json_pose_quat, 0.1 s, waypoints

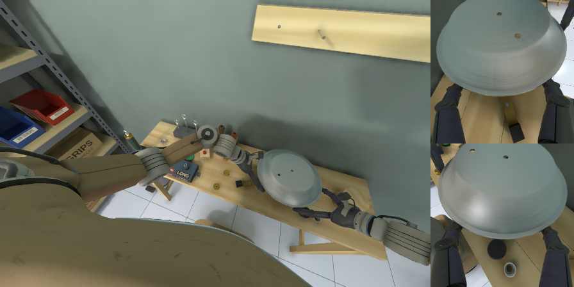R 369 -261 106, 44 55 -71, 78 -63 0, 126, tips 0 -75 146, 0 74 147. L 414 -63 107, 17 -69 -71, -97 -24 0, 126, tips 0 75 146, 0 -73 147. Base. Head 21 53. Camera 86 24 681, 56 22 -80, 35 -94 0
{"right": {"position": [0.369, -0.261, 0.106], "rotation": [0.165, -0.834, -0.397, -0.345], "gripper": 0.126, "thumb": [0.000, -0.075, 0.146], "index": [0.000, 0.074, 0.147]}, "left": {"position": [0.414, -0.063, 0.107], "rotation": [0.237, 0.728, -0.569, 0.300], "gripper": 0.126, "thumb": [0.000, 0.075, 0.146], "index": [0.000, -0.073, 0.147]}, "base": [0.000, 0.000, 0.000], "head": [0.361, 0.920]}

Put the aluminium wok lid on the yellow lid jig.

{"right": {"position": [0.369, -0.260, 0.107], "rotation": [0.164, -0.833, -0.399, -0.346], "thumb": [0.000, -0.074, 0.146], "index": [0.000, 0.072, 0.147]}, "left": {"rotation": [0.237, 0.729, -0.568, 0.301], "thumb": [0.000, 0.074, 0.145]}, "base": [0.000, 0.003, 0.000], "head": [0.359, 0.919]}
